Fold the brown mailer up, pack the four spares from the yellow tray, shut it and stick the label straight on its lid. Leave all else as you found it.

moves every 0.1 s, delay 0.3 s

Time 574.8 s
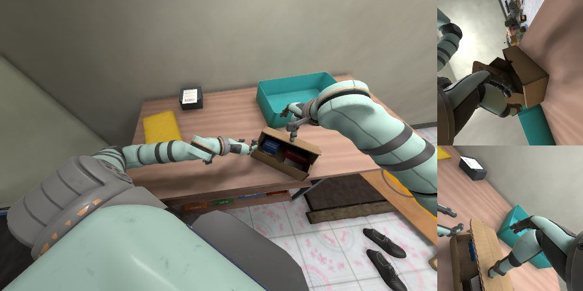C555 R547596329499600506496494600081t513489603i518589604m503590605e600574253 L518615339539560569411505546025t513480604i518442605m503442605e408588316 E533550

R493545487499500500500t501500499 L538493548478503514500e563474534
R496532492500500500500t501500499 L541494537481503511500
R498518495504500500500t501501499 L542497522485502509500
R500511495510500500500t501502501 L545502500491501506500
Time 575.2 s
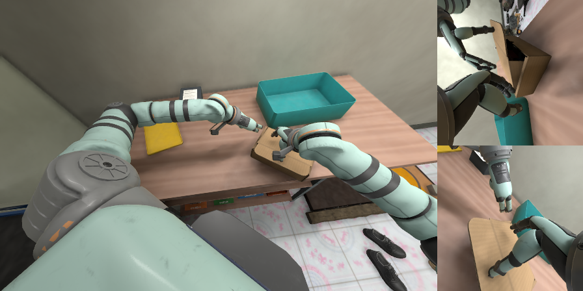C555 R542614322500600505496495600081t512490603i518589604m503590605e597587246 L528614357527584548412501548025t513480604i518442605m503442605e430570336 E533550

R501507495515500501500t502503501 L550504482496501502500
R501506494517500501500t502505502 L551507474
R501507495518500501500t502506502 L548509472
R502508497518500501500t502506502 L536512477
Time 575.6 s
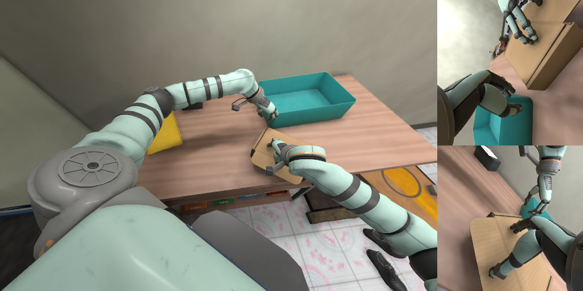C555 R542622320499598518496482598081t513490602i518589604m503590605e597594238 L550616363518594529414500551025t513480604i518442605m503442605e456569339 E533550

R502507498517500500500t502505501 L521515482
R501506499517500500500t500503500 L508516487
R501506498517500501500t500502500 L499515492
R502507498517500501500t499502500 L497508496500500500500
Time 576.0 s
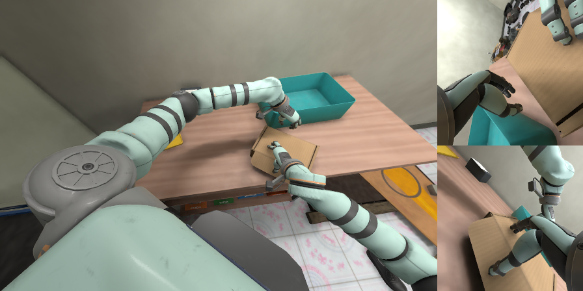C555 R542624320498592539497461592081t514492604i518589604m503590605e596601228 L565620355517594529414500551025t513480604i518442605m503442605e469573336 E533550

R502507499517500500500 L499502498
R503506499516500500500t498502500e489514480
R503505498514500500500t498500500
R502502498508500500500t498500500
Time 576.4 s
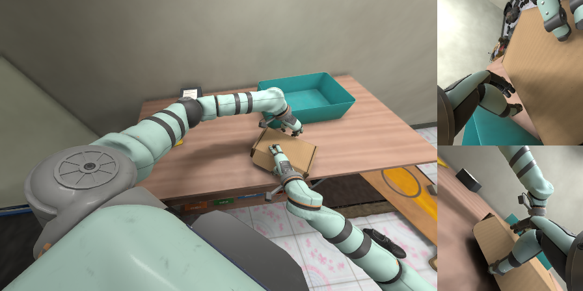C555 R543626319497580560497440580081t515493603i518589604m503590605e593608217 L566625352517594529414500551025t513480604i518442605m503442605e470575335 E533550

Rt498501500i500499500
R500499500
hold
hold
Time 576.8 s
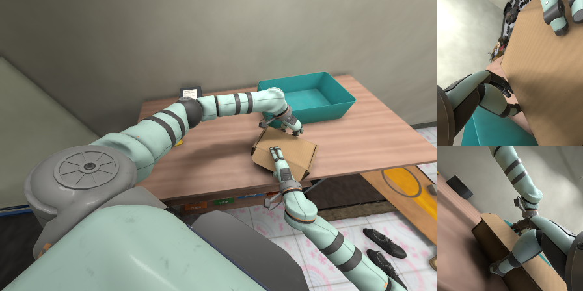C555 R543628319497570571497429570081t514493603i518589604m503590605e590612212 L566625352517594529414500551025t513480604i518442605m503442605e470575335 E533550

Rt499500500
Ri500502499
hold
hold
Ri500503499
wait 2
Ri500501500
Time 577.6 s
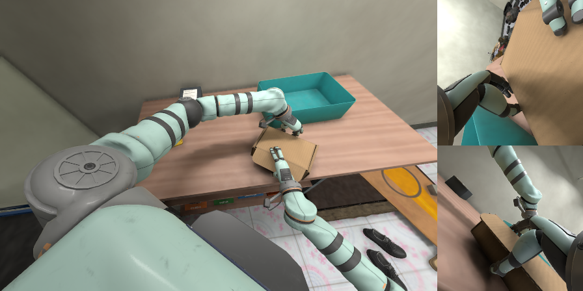C555 R543628319497570572497428570081t513494603i518588604m503590605e590612212 L566625352517594529414500551025t513480604i518442605m503442605e470575335 E533550

Ri500499500 Li500500501
hold
hold
hold
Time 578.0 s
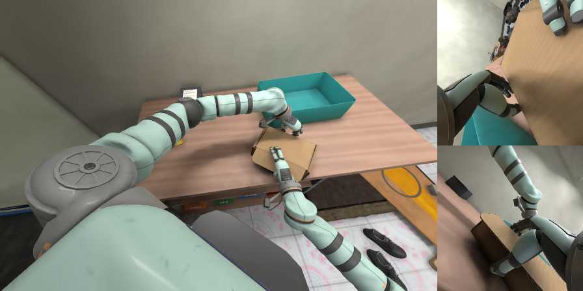C555 R543628319497570571497429570081t513494603i518590604m503590605e590612212 L566625352517594529414500551025t513480604i518442605m503442605e470575334 E533550

hold
Rt500501500 Li501501499
hold
hold
hold
hold
hold
hold
hold
hold
hold
Li500499500
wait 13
R498496500496500500500
R495494500492501500500 L499498499499500501500
R494494500489501500500 L500498499497500502500i501500501
R493494499488500500500 L500498499497501502500
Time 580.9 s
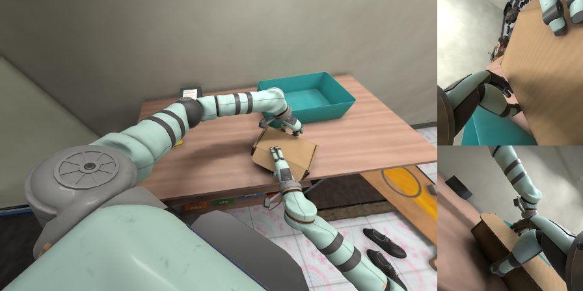C555 R543628319497572570497430572081t513494603i518589604m503590605e590611213 L566625352517594529414500551025t513480604i518442605m503442605e470575335 E533550

R494493499488500499500 L500498500497501502500
R495493499488500499500i500499501 L499498500497500502500
R496493499489500500500m501499500 L499498500497500502500
R496494498489500500500t500499501m501498500e504490518 L500499500497500501500i499501499
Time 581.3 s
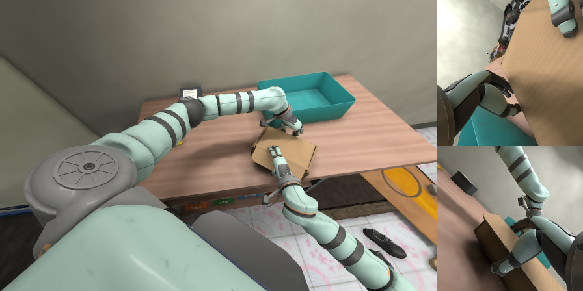C555 R540626318498583556498444583081t513494603i518590604m503591605e592608219 L566625351515596525414500552025t513480604i518442606m503442605e472574334 E533550

R497493499488500499500t500496501e503490519 L500499499497501501500
R497493500488500499500t500496500e500491518 Li499500499
R497494500488500500500
R498494500488500500500
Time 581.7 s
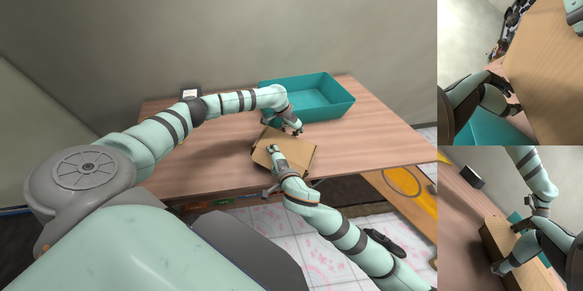C555 R539624317499590543498457590081t513494603i518590604m503590605e593605227 L566626352513597520414500552025t513480604i518442606m503442605e474574334 E533550

R499493501488499500500t500499500
R499493501488499499500
R499494501490500499500
R499495501491500500500m499500500
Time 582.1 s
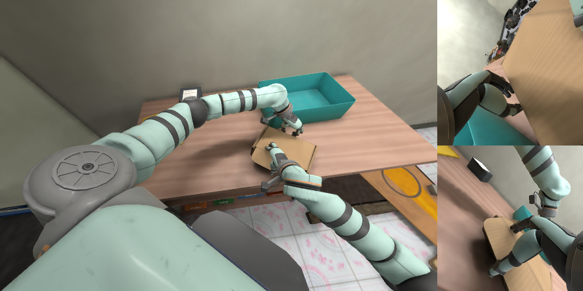C555 R538622317499597526498474596081t513490603i518589604m504590605e592601234 L566626352512597520415500552025t513480604i517442605m503442605e474574333 E533550

hold
hold
hold
hold
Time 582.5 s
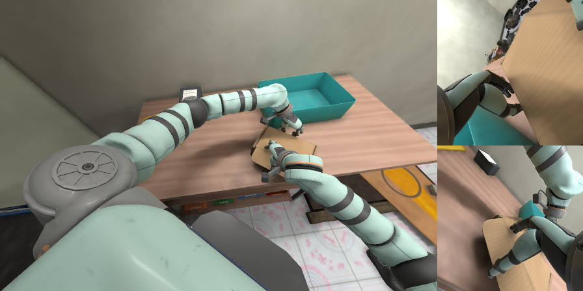C555 R538620318499599512497488599081t513490603i518589604m503589605e591598239 L566626352512597520415500552025t513480604i517442605m503442605e474574333 E533550

R503501505504501500500m500500501
R506502511508502500500
R506503508511501500500
R504504502512500500500
R502504500512500500500m500500499
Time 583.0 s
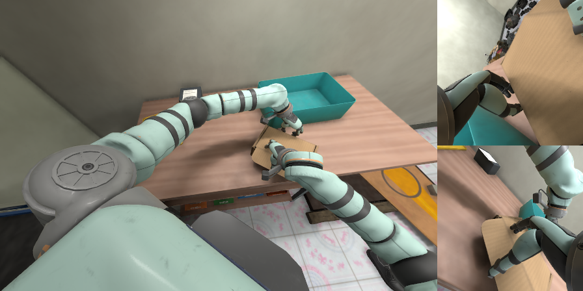C555 R540621320500598517498483598081t513489603i518589604m503590606e591599238 L566626352512597520415500552025t513480604i517442605m503442605e474574333 E533550

R502505500512500500500t499501500
R503505500513500500500
R502505499513500500500t498502501
R501505498512500500500t498503501
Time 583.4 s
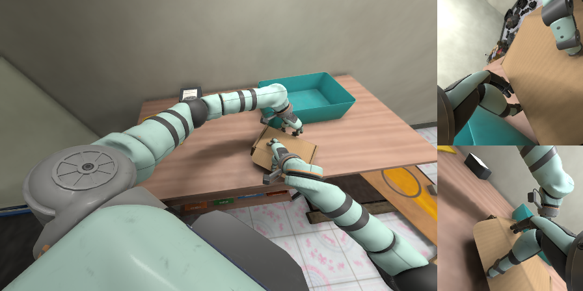C555 R541623322500595533499467595081t514488603i518589604m503589605e592603232 L566626352512597520415500552025t513480604i517442605m503442605e474574334 E533550

R502505498512500500500t498503501e500508485
R502506498512500501500e498508484
R501506498513500500500e495510482
R502507498513500500500t498503501
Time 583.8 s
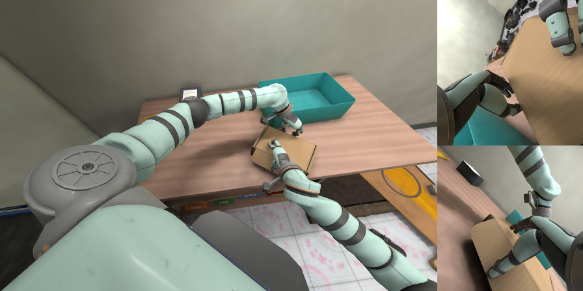C555 R542625322500587549499451587081t513489603i518589604m503590605e592607224 L566626352512597520415500552025t513480604i517442605m503442605e474574334 E533550

R503508499513500500500
R503508500512500500500
R502507501510500500500 Li501500501
R501502501507500500500t496504501 L499498499500500500500
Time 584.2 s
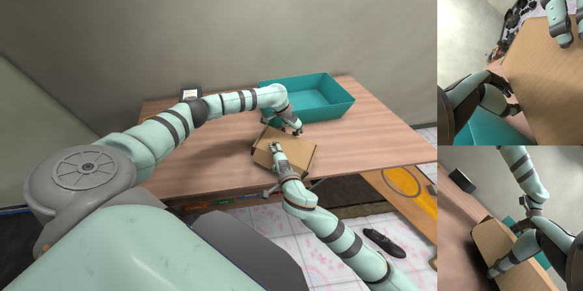C555 R543626322499577564499436577081t514489603i518589604m503590605e590611217 L566626352512597520415500552025t513480604i517442605m503442605e475574334 E533550

Rt496504501
R500497499t496504501
Rt496504501
hold
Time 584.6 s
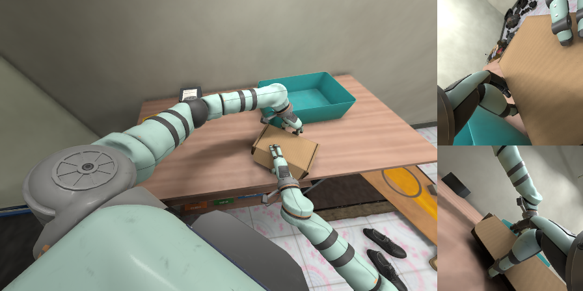C555 R543628321499569572499428569081t514488603i518589604m503590605e586614212 L566626352512597519414500552025t513480604i517441606m503442605e474574333 E533550

hold
R501494503498500500500t495505501 Li501501499
R502486506494500500500
R503481508491500499500t495506501 Li501501499
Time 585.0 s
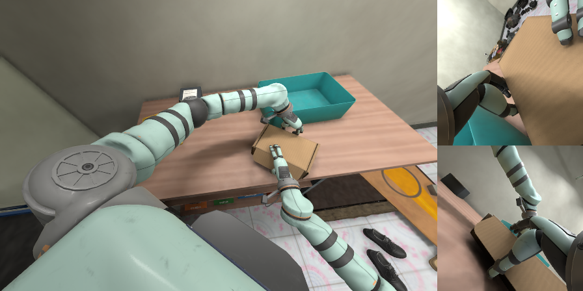C555 R543628321499569572500428569081t514488603i518589604m503590605e586614212 L566626352512597519414500552025t513480604i517441606m503442605e474574333 E533550

R503479508489500499500
R504479509488500499500t496506502
R504480510488500500500e514478529
R506484513489499500500
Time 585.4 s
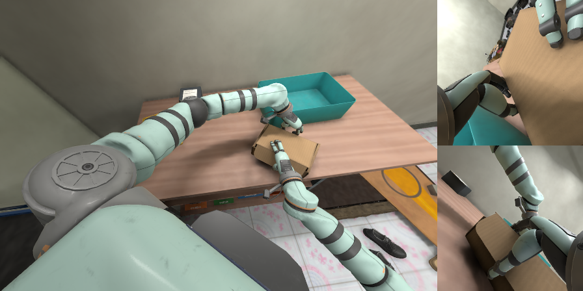C555 R544621324499579562500438579081t512489603i518590604m503590605e591609220 L566626352512597519414500552025t513480604i518442605m503442605e474574333 E533550

R508490516489499499500
R508495515490500499500t498506501 Li501500501
R505498509492500500500 L499498498
R502500505494500500500
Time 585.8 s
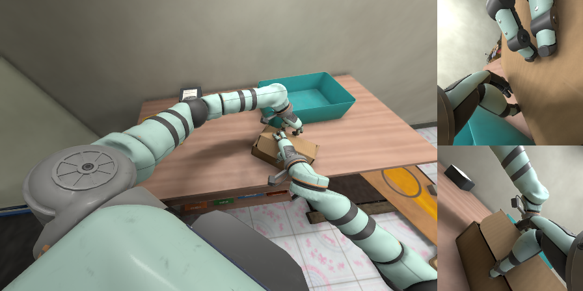C555 R547616330499588548499452588081t511489603i518590604m503590605e595600231 L566626352512597519414500552025t513480604i518442605m503442605e474574333 E533550

R501500503494500500500t499504501i500498501 Li501501500
R501501503494500500500i500497501
R500502503494499499500
R500502503494499499500i500495502
